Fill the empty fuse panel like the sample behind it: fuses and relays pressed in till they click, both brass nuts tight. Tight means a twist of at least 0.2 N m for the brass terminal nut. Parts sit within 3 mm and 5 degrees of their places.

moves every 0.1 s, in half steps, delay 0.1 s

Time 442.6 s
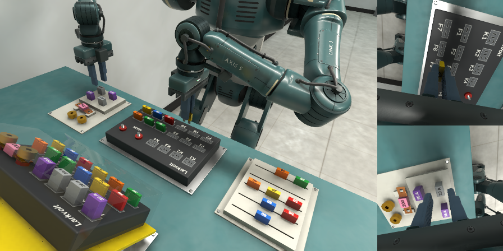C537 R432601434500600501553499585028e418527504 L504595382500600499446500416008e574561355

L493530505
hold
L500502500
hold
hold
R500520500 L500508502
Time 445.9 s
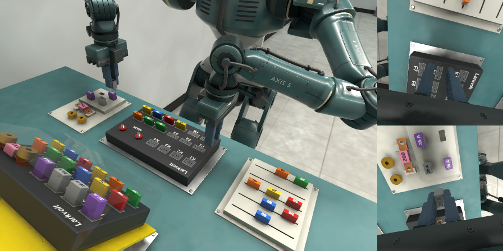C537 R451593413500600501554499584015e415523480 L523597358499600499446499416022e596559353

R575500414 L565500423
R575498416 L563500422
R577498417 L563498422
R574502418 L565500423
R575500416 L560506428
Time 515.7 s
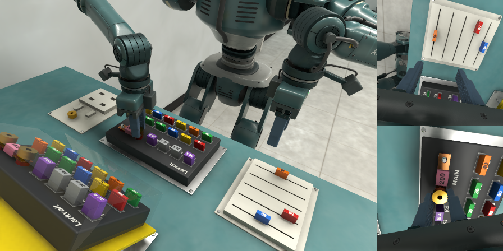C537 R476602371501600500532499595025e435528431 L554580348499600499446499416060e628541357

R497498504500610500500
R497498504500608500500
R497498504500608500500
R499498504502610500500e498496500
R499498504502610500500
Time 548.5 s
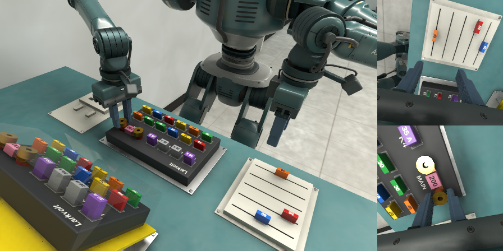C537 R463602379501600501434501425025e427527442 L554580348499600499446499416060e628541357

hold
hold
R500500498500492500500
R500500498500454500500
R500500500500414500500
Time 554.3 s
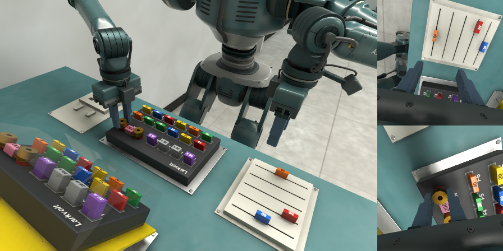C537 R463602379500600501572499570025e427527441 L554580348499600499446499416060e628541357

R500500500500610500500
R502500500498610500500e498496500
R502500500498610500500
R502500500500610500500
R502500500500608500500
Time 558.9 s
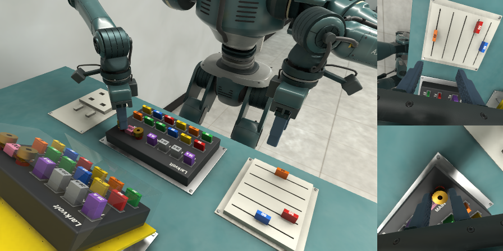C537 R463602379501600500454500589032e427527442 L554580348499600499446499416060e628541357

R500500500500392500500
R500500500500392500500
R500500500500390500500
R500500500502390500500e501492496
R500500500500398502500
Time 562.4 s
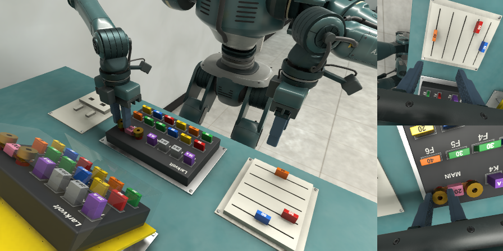C537 R463602379501600501578500438025e427527442 L554580348499600499446499416060e628541357

R502498500500610500500
R502498500500608500500
R502498500500608500500
R502498500500610500500e500494498
R502498500500610500500
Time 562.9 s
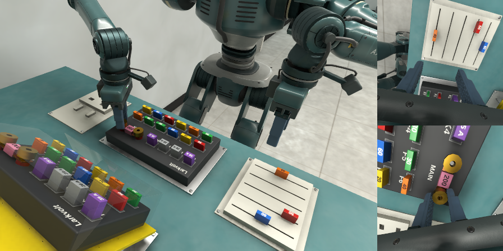C537 R463602379501600501487501401025e427528442 L554580348500600499446499416060e628541357

R502498500500602500500
R502498500500564500500
R502498500500522500500
hold
R502498500500500500500
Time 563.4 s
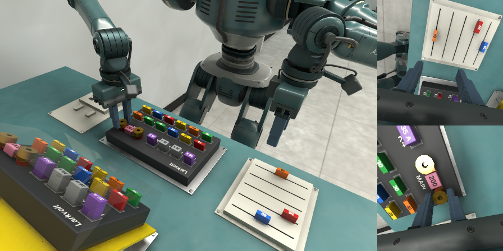C537 R463602379501600501434501425025e427527442 L554580348500600499446499416060e628541357

hold
R502498500500498500510
R502498500500498500507
R500498500
hold
R498500500500492500500
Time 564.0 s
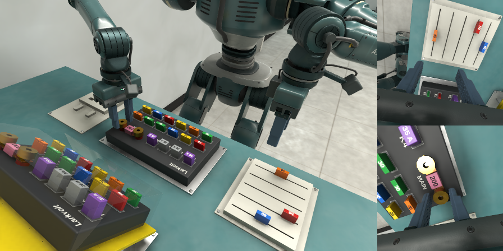C537 R463602379501600501434501425032e427527442 L554580348499600499446499416060e628541357

R500500500500454500500
R500500500500414500500
R500500500500396500500
R500500500500392500500
R500500502500390500500e500494498
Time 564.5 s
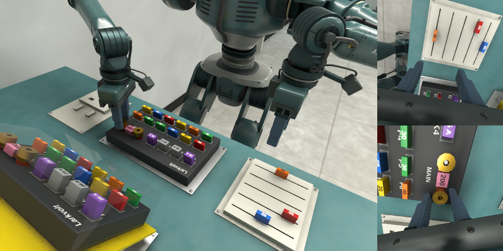C537 R463602379501600501491501400032e427527442 L554580348499600499446499416060e628541357

R500502502500390500500
R500500500500390500500
R500500498500390500500
R500500500500392500500
R500500500500392500500
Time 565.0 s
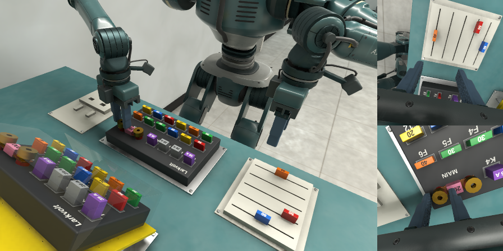C537 R463602379501600501581500442032e427527441 L554580348499600499446499416060e628541357

R500500500500392500500
R500500500500392500500e500494498
R500500500500390500500
R500500500498390500500
R500500500498392500500
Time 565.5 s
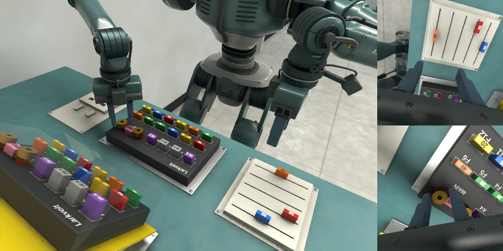C537 R463602379501600501592499539032e427527441 L554580348499600499446499416060e628541357

R500500500500392500500
R500500500500390500500
R500500500500390500500
R500500500500392500500
R500500500500392500500e500494498
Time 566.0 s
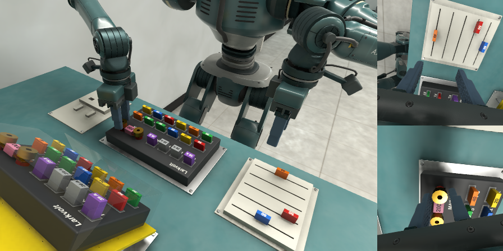C537 R463602379501600500514500599032e427528442 L554580348499600499446499416060e628541357

R500500500500390500500
R500500500500390500500
R500500500500390500500
R500500500500392502500
R500500500500392502500
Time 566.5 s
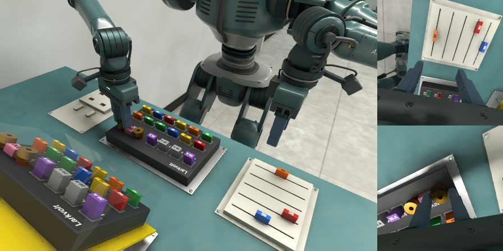C537 R463602379501600500422500563032e427527442 L554580348499600499446499416060e628541357

R500500500500390500500
R500500500500392500500
R500500500500398500500e500494498
R500500500502436500500
R500500500500478500500
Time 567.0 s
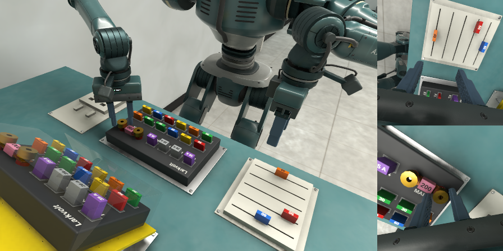C537 R463602380501600500404501472032e427527442 L554580348499600499446499416060e628541357

hold
R500500500500500500468
hold
hold
hold
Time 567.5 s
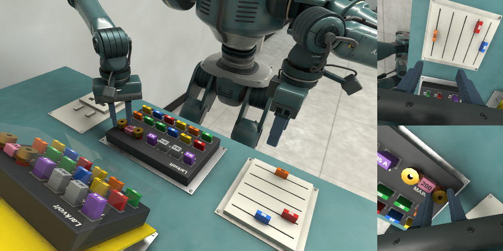C537 R463602379501600501405501468026e427527442 L554580348499600499446499416060e628541357

R502500500500508500500
R502500500500546500500
R502500500500586500500
R500500500500606500500
R500498500500610500500
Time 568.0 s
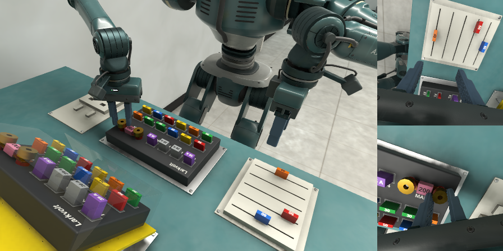C537 R463602379501600501401501510025e427527442 L554580348499600499446499416060e628541357

R500498500500612500500e500496498
R500498500500610500500
R500498500500610500500
R500498500500610500500
R500498500500610500500e500496498
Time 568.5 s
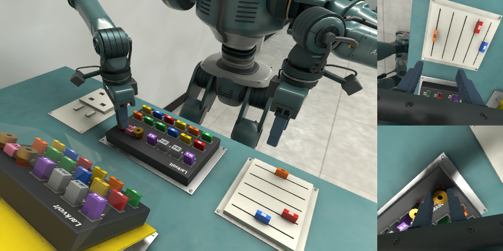C537 R463602379501600501458500591025e427527442 L554580348499600499446499416060e628541357

R500498500500608500500
R500498500500610500500
R500498500500610500500
R500498500500610500500
R500498500500610500500e498494500
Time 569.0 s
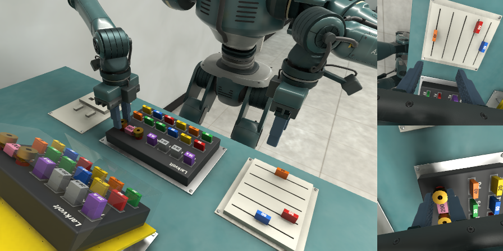C537 R463602379501600501556499583025e427527442 L554580348499600499446499416060e628541357

R500498500500608500500
R500498500500608500500
R500498500500610500500
R502498500500610500500
R502498500500610500500e498494500
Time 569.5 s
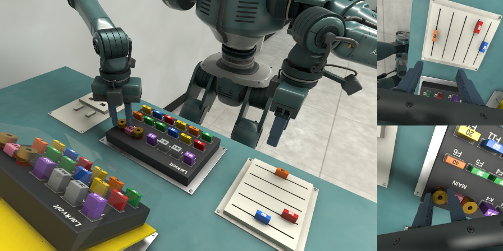C537 R463602379501600501600499494025e427527441 L554580348500600499446499416060e628541357

R502498500500608500500
R502498500500608500500
R502498500500610500500
R502498500500610500500
R502498500500610500500
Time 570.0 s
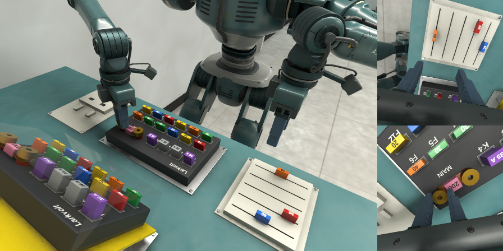C537 R463602379501600501546500411025e427527442 L554580348499600499446499416060e628541357

R502498500500608500500e500494498
R502498500500610500500
R502498500500610500500
R502496500500602500500
R502496500500564500500
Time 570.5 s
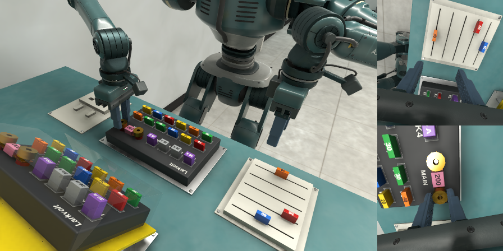C537 R463602379501600501449501414025e427527442 L554580348500600499446499416060e628541357

hold
hold
hold
R502496500500500500510
R502496500500500500507
hold
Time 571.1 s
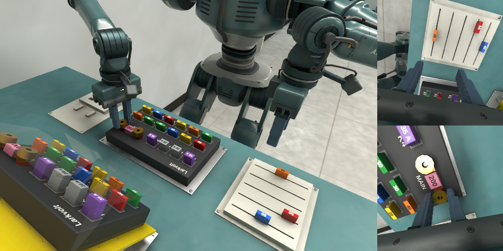C537 R463602379501600501433501425026e427527442 L554580348500600499446499416060e628541357

hold
R498502500500476500500
R498502500500434500500
R500502500500406500500
R500500500500398500500e500494498
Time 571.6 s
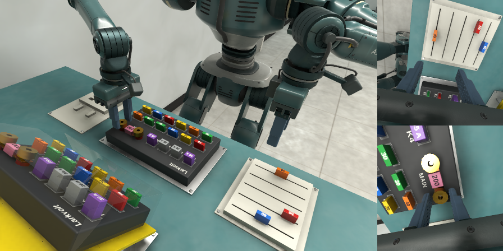C537 R463602379501600501452501412032e427527442 L554580348499600499446499416060e628541357

R500500500500396500500
R500500500500396500500
R500500500500396500500
R500500500500396500500
R500500500500396500500
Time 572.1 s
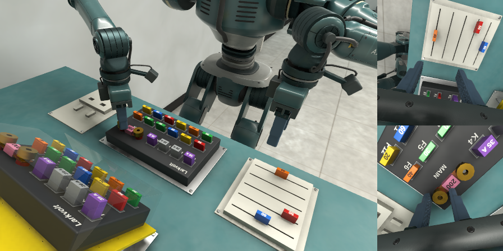C537 R463602379501600501546500411032e427527441 L554580348499600499446499416060e628541357

R500500500500396500500
R500500500500394500500
R500500500500396500500e500494498
R500500500500396500500
R500500500500396500500
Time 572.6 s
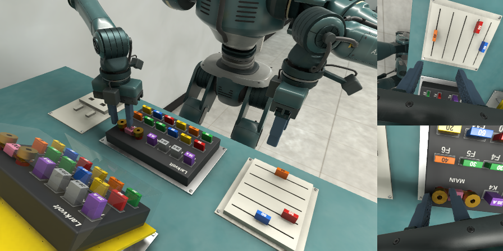C537 R463602379501600501599499489032e427527441 L554580348499600499446499416060e628541357

R500500500498396500500
R500500500500396500500
R500500500500420500500
R500500500500462500500
R500500502500490500500
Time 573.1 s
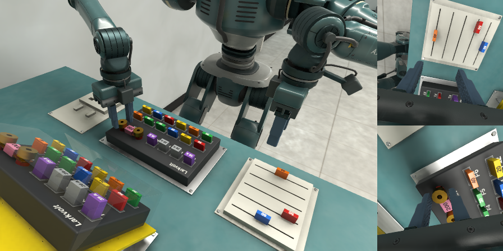C537 R463602379501600501570499572032e427527441 L554580348499600499446499416060e628541357

hold
R500500500500500500468
hold
hold
hold
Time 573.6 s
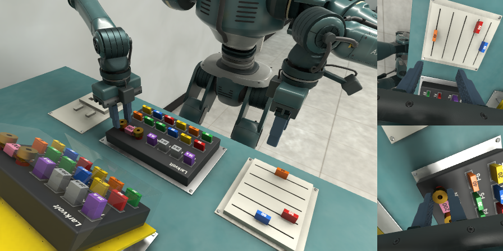C537 R463602379500600500566499575026e427527442 L554580348499600499446499416060e628541357

R500500500500522500500
R500500500500562500500e500494498
R500500500500590500500
R500500500500596500500
R500500500500596500500
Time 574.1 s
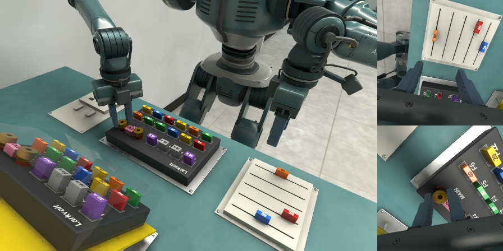C537 R463602379500600501590499544025e427527441 L554580348499600499446499416060e628541357

R502500500500598500500
R502500500500598500500
R502500500500598500500e498494500
R502498500500598500500
R502498500500598500500
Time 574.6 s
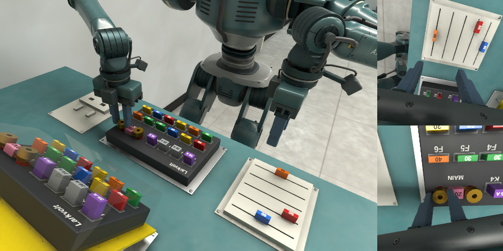C537 R463602379500600501589500455025e427527441 L554580348500600499446499416060e628541357

R502498500500598500500
R502498500498598500500
R502498500498590500500
R502498500500578500500e498494500
R502498500500562498500
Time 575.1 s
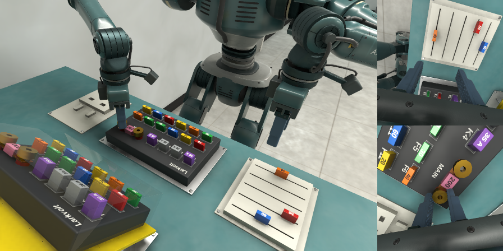C537 R463602379500600501520501402025e427528442 L554580348499600499446499416060e628541357

R502498500500546498500
R502498500500528500500
R502498500500514500500
hold
R500498500
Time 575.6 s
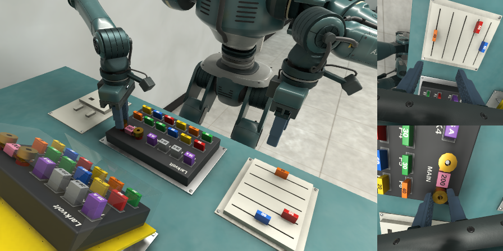C537 R463602379500600501485501401026e427527441 L554580348499600499446499416060e628541357

hold
R500498500500502500510
R500498500500502500508
hold
hold
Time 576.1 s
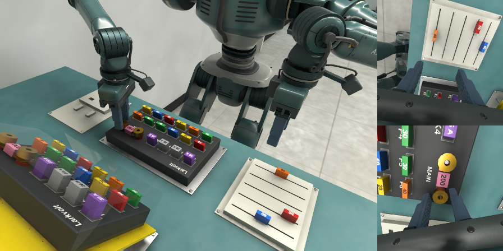C537 R463602379500600501483501401033e427527441 L554580349499600499446499416060e628541357

R500486500
R500458502
R497436518500500500527
R494428544
R489438569
